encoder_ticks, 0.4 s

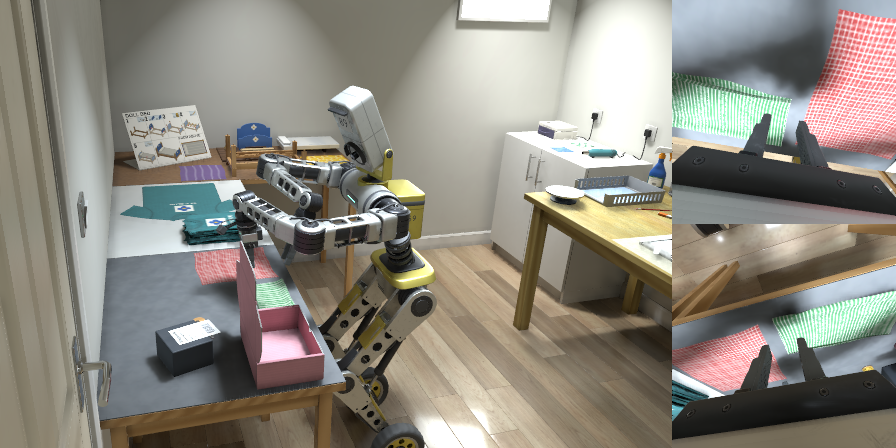R joints 100 5 -95 116 -103 90 -68, 344 45 91, 37 -1 -93, 2 100 0, 36. L joints 90 18 -85 83 -86 97 64, 463 44 91, -7 0 -100, -2 -100 0, 36. Torso joints 296. Base. Camera 765 1812 955, -29 -88 -38, -95 30 4
3187,2107,971,3365,877,3076,1279,36,3077,2253,1080,2993,1064,3153,2780,36,296,0,0,2048

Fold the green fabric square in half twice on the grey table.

3158,2120,938,3369,830,3044,1280,36,3053,2251,1060,3010,1041,3133,2801,36,296,0,0,2048
